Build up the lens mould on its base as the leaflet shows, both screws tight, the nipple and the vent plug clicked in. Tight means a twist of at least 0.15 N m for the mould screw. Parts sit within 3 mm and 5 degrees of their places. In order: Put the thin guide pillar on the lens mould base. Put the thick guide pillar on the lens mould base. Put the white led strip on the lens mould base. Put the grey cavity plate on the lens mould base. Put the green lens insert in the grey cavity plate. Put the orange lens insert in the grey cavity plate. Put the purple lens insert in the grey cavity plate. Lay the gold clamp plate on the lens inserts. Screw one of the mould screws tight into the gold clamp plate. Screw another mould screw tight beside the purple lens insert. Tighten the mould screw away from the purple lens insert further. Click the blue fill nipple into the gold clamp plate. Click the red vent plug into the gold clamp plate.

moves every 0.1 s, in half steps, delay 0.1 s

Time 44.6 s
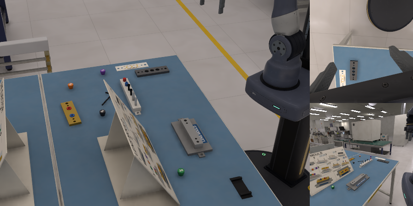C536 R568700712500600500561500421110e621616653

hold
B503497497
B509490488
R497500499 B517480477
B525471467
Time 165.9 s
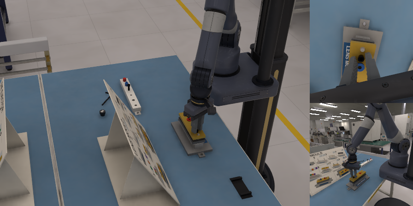C536 R543760568499600499439499421019e559631612

R501498502502400499500
R501498502502400499500
R499498503501400502500
R499498503501400502500
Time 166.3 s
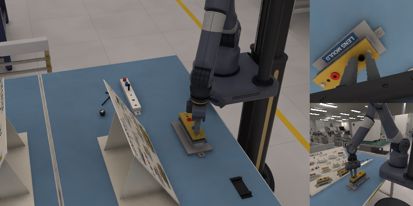C536 R543760568499600499510500400019e559631612

R501498502500400500500
R500498500502400499500
R496492505501420502500
R490482514501456502500
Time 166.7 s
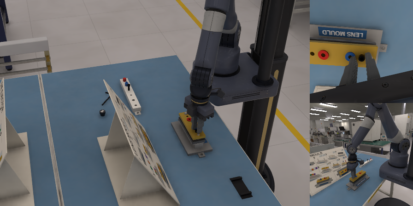C536 R543760568499600499574500433019e559631612

R477478531500476500509
R458482553500476500500
R446490571500470500500
R440494577502466499500
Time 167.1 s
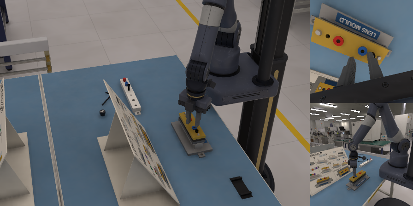C536 R537756576499600499588501452028e556627620

R440498577502466499500
R438500578501464502500
R438500581501462502500
R438502581501464502500
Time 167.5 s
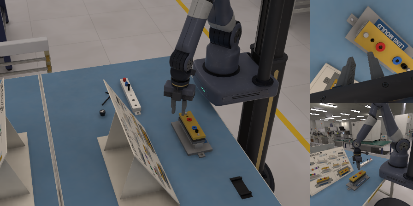C536 R524756593499600499597501477028e549625628

R438502581500464500500
R438502581500464500500
R437500579501464502500
R437502579503464501500
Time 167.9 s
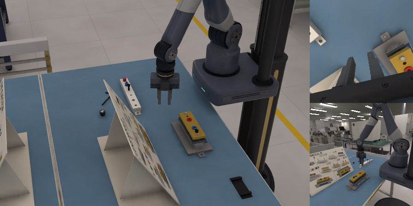C536 R510756610500600499600500504028e542624637

R438502578503464501500
R438502581501462502500
R438502581501462502500
R438502578501464502500
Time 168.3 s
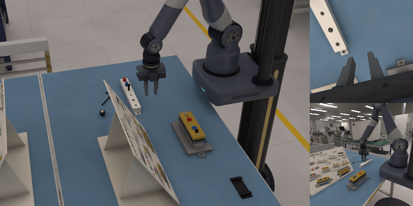C536 R497757627500600499595500531028e535626646

R435502577501464502500
R437502579503464501500
R442504576503464501500
R446510568501466502500
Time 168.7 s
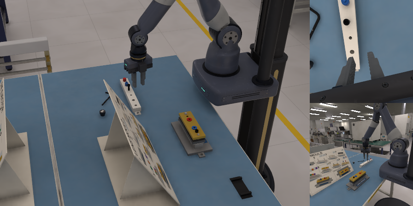C536 R484757644500600500583500556028e528629654

R456514554500472500500
R472516534502480499500
R488514518501490502500
R497506507501496502500
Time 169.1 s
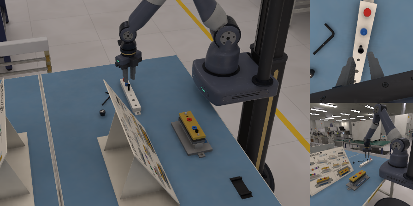C536 R476761654501600500571500570028e522632658

R501500502
hold
hold
hold
hold
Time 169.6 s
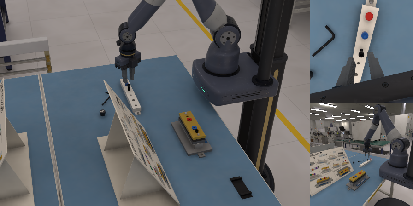C536 R475761655500600500571500571028e522632658

R502500499
hold
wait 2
R503510501
R503522501
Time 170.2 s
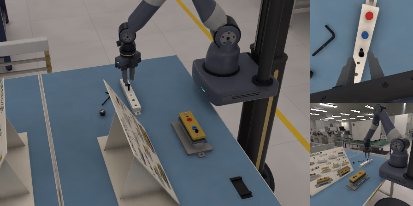C536 R475762655500600500571500571028e521633658

R501526502
R501522502
R501512502
hold
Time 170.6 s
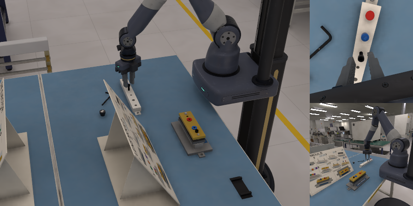C536 R476767655500600500571500571028e518635658

hold
R500500500500500500472
hold
hold
R503498501
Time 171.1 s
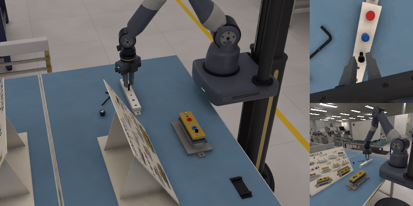C536 R475767655500600500571500571013e518636658

hold
hold
R501490502
R501476502
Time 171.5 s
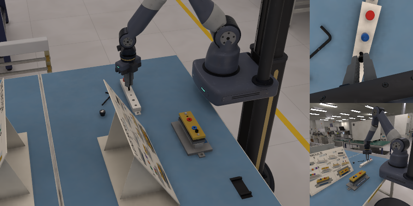C536 R476767655500600500571500571011e518635658

R503462498
R506452494500498500500
R520454480500490500500
R544464457500478500500
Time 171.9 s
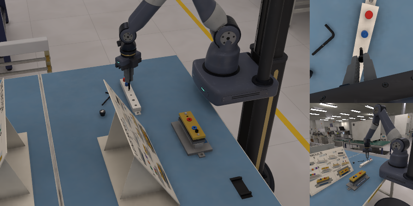C536 R476758654500600500569500572011e526630657

R562474441500470500500
R568480432500466500500
R572484430499464498500
R572486430497464499500
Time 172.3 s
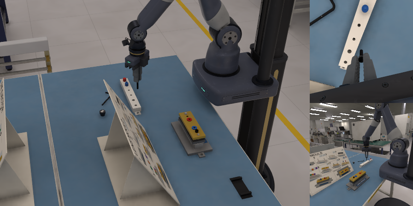C536 R489753640500600501551499586011e536624650

R572486430497464499500
R572486430499466498500
R572488430499466498500
R572488430499464498500
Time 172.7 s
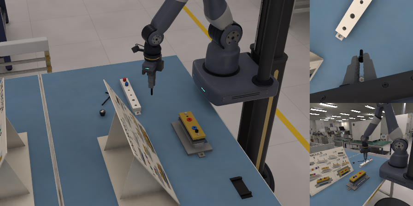C536 R505750625500600501527500596011e547621645

R571486428500464500500
R572486430500466500500
R571488428499464498500
R569488430497464499500
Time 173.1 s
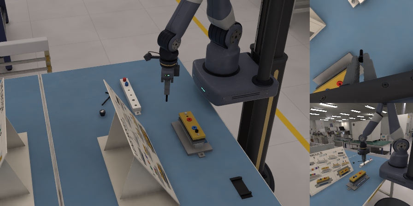C536 R520747609499600501501499600011e556619640

R568490432499466498500
R561496439499470498500
R546504454499474498500
R529512472499482498500
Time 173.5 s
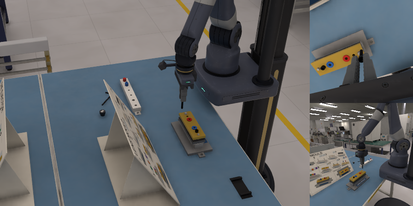C536 R534746595499600501476499597011e561619635

R514512484499490498500
hold
hold
hold
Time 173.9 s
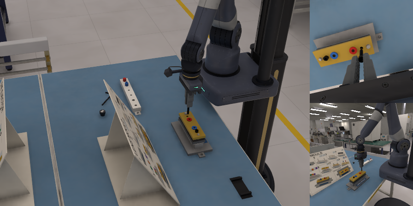C536 R537748592500600500469500595011e560620633

hold
hold
R499500503
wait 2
R499498503
hold
R499500503
R498508501
R498516501498500501500
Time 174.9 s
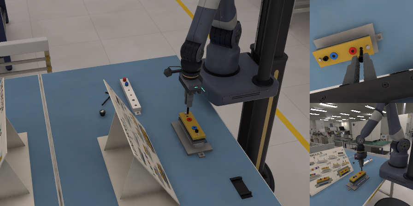C536 R536749592500600500470499595011e560620632

R498518501
R499514503
R499518503
R501524502
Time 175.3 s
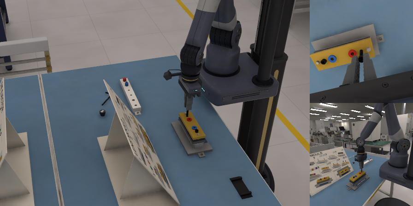C536 R536753592499600500470500595011e558622629

R501530502
R501532502
R501526502
R499518503
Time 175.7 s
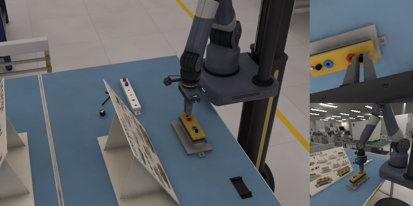C536 R536759592499600500470500595011e555625624

R499508503
R499504503
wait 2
R499504503500542500500
R499504503500584500500
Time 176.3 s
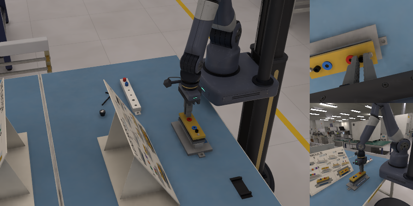C536 R536760592499600500473500596011e555625623

R499504503500600500500
R499504503500602500500
R499502503500604500500
R499502503500602500500
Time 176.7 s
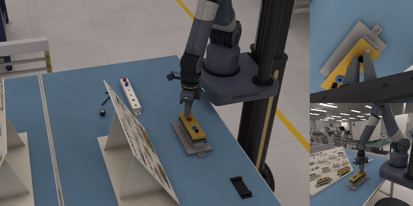C536 R536760592499600500545500589011e555625623

R499502503498604501500
R499502503497604499500
R500502504497602499500
R500500504500602500500
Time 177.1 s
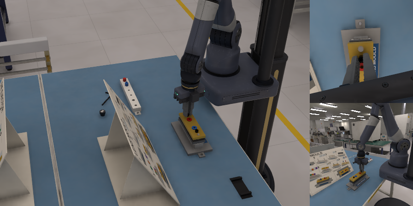C536 R536760592499600499595501533011e555625623

R500500504500602500500
R500500504500602500500
R500500504499604498500
R500500504499602498500
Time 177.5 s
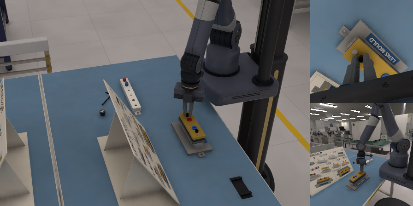C536 R536760592499600500591501458011e555625623

R500500504500602500500
R500500504500602500500
R499500503499604498500
R499500503499602498500
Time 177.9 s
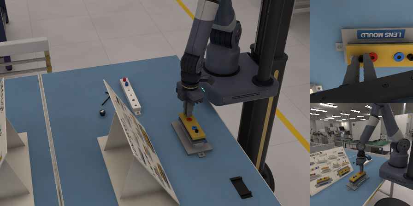C536 R536760592499600500537500407011e555625623

R499500503500602500500
R501500502500602500500
R501500502498602501500
R501500502498600501500
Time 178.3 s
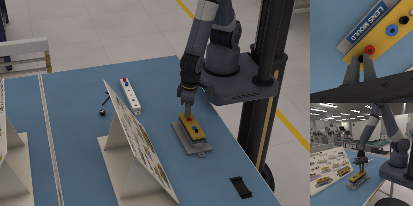C536 R536760592499600500462500408011e555625623

R499500503499602498500
R499500503499602498500
R499500503498602501500
R499500503498602501500
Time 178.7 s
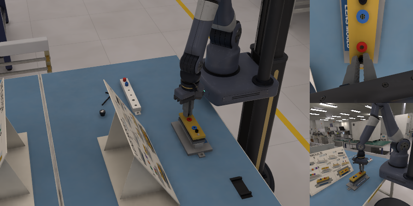C536 R536760592500600500408500460011e555625623

R499500503500602500500
R499500503500594500500
R499500503500558500500
R499500503500522500500
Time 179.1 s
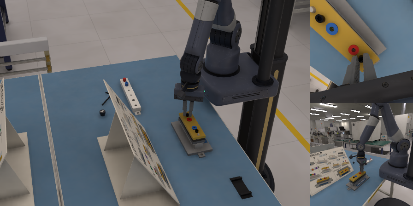C536 R536760592499600500404499529011e555625623

hold
hold
R499500503500498500510
R499500503500500500508
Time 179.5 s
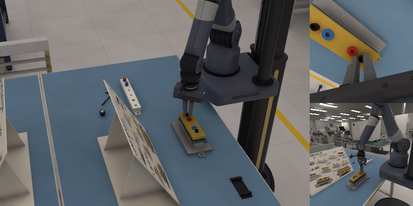C536 R536760592499600500405499533011e555625623

R499500503500500500500
R501500502
R501500502500492500500
R501500502500454500500
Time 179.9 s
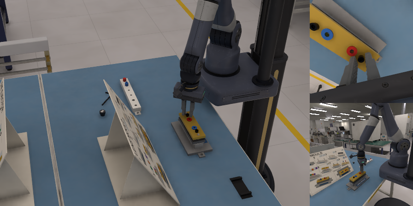C536 R536760592499600500405499532019e555626623

R498498501500414500500
R498498501500396500500
R501498502500392500500
R501500502500394500500
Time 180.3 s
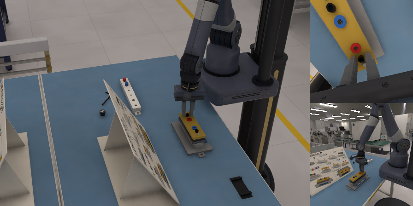C536 R536760592499600500405499470019e555626623

R499500503500392500500
R498498501500392500500
R501498502500392500500
R501498502500392500500
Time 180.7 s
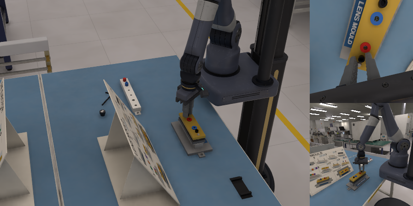C536 R536760592499600500456499410019e555625623

R499500503501390502500
R498500501501390502500
R500498500502392499500
R501498502502392499500
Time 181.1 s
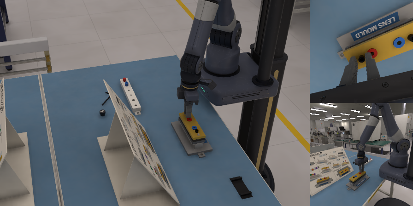C536 R536760592499600500535500406019e555626623

R499500503500392500500
R499500503500392500500
R499498503500392500500
R499498503501392502500
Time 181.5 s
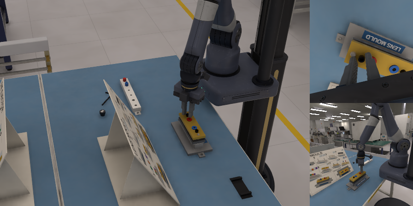C536 R536760592500600500592500461019e554625623

R501498502501392502500
R501500502500392500500
R498500501500392500500
R499498503500392500500
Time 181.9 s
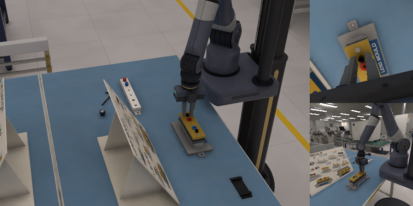C536 R536760592499600500591501541019e554625623

R501498502501392502500
R501498502501392502500
R498500501502392499500
R498500501502392499500
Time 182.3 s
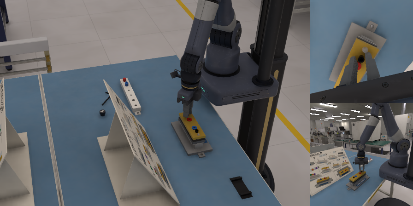C536 R536760592499600500533500594019e555625623

R499498503500392500500
R502498503500392500500
R499498503500396500500
R499500503500414500500
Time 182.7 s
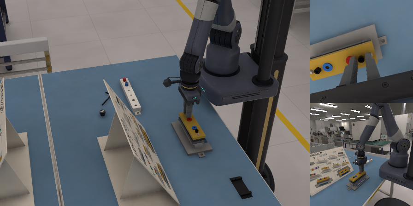C536 R536760592500600500454500589019e555625623

R501500502500440500500
R501498502500466500500
hold
hold
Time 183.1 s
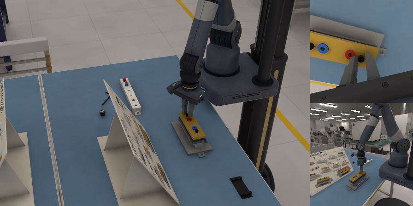C536 R536760592500600500424500565019e555625623

R499500503500502500481
hold
hold
hold
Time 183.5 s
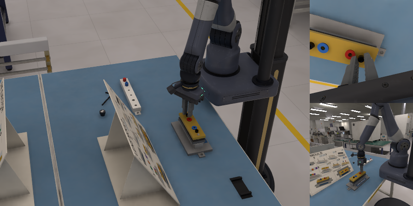C536 R536760592500600500424500566012e555625623

R499500503500506500500
R499500503500542500500
R499500503498584501500
R499500503498602501500
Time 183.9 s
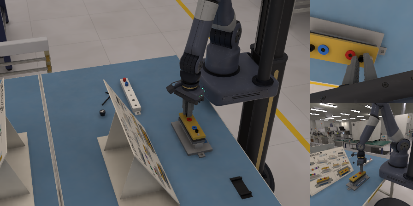C536 R536760592500600500440500580012e555625623

R499500503500604500500
R499500503500604500500
R499500503500604500500
R499500503500606500500
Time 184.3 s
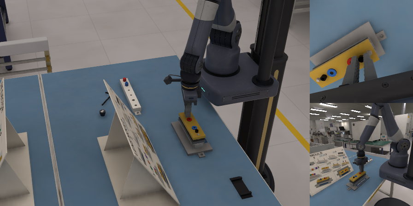C536 R536760592499600500515500599012e555625623

R499500503500604500500
R499500503500604500500
R499500503498604501500
R499500503498604501500
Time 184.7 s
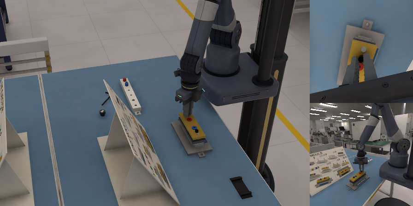C536 R536760592499600500581500559012e555625623

R499500503497602499500
R499500503499604498500
R498500501500606500500
R498500501500606500500
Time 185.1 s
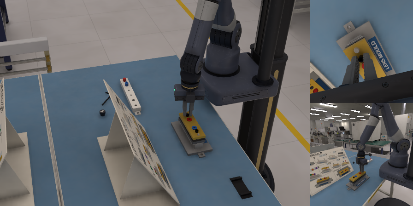C536 R536760592499600500599501485012e555625623

R498500501498604501500
R498500501498604501500
R498500501498606501500
R498500501497604499500
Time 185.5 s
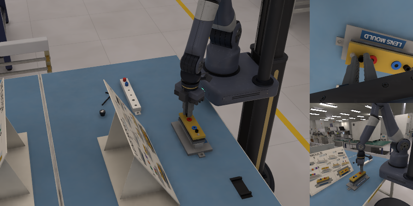C536 R536760592499600500559501419012e555626623

R499500503497604499500
R499500503500604500500
R499500503500604500500
R499500503500604500500
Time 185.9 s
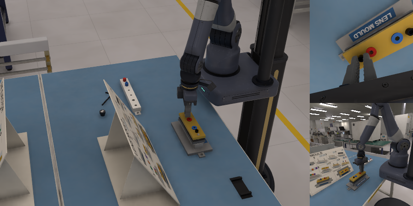C536 R536760592499600500485500401011e555626623

R499500503500604500500
R499500503498606501500
R499500503498604501500
R498500501498604501500
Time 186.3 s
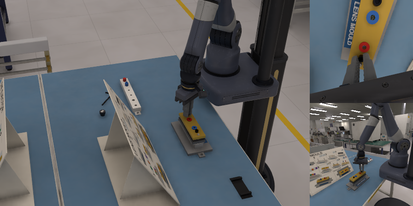C536 R536760592499600500419499441011e555626623

R498500501498606501500
R498500501498604501500
R498500501498596501500
R498498501498560501500
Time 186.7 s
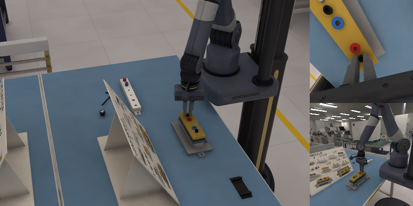C536 R536760592499600500401499514011e555626623

R498498501500522500500
hold
hold
R498498501498500501510
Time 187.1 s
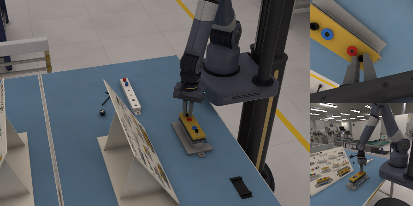C536 R536760592500600501405499533011e554626623

R498498501498500501508
hold
hold
R499500503500492500500
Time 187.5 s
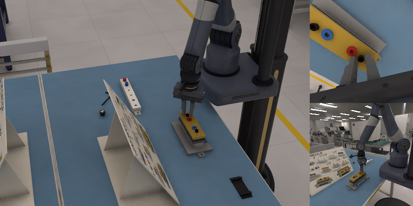C536 R536760592499600500406499533019e555625623

R499500503500454500500
R501500502500414500500
R501498502500396500500
R501498502500392500500
